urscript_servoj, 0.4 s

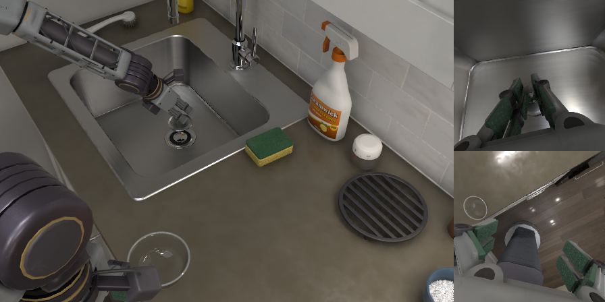R joints 136 12 -105 76 -46 97 -119, 506 41 1227, 0 0 -100, 0 -100 0, 112. L joints 15 118 -60 97 80 -25 65, 374 830 836, 33 43 -84, 81 -58 2, 19. Torso joints 269. Camera 685 -127 1737, -13 67 -73, 98 18 0
servoj([2.3692, 0.2016, -1.8389, 1.3264, -0.7991, 1.6936, -2.0756]) # right
rq_move(0) # right
servoj([0.2598, 2.0655, -1.0411, 1.6975, 1.3996, -0.4345, 1.1341]) # left
rq_move(212) # left
set_torso([0.269])

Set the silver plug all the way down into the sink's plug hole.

servoj([0.2576, 2.0563, -1.0467, 1.6834, 1.4107, -0.4316, 1.1246]) # left
rq_move(253) # left
